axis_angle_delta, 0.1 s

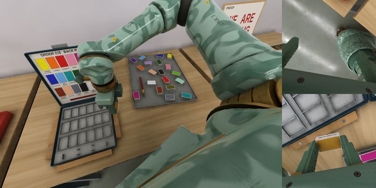R 401 -103 68, -1 -1 -100, 79 -61 0, 43. L 324 403 193, 0 0 -100, 0 -100 0, 110. Base. Head -39 53. Camera 162 -47 435, 47 -38 -80, -63 -78 0

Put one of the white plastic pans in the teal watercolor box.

right position: 0.5 1.9 -0.1; rotation: 0.00 0.01 1.00 8.2; gripper: 3.0
left position: 0.0 0.0 0.0; rotation: -0.97 0.25 -0.03 0.1
base: 0.0 0.0 0.0
head: 0.2 0.0
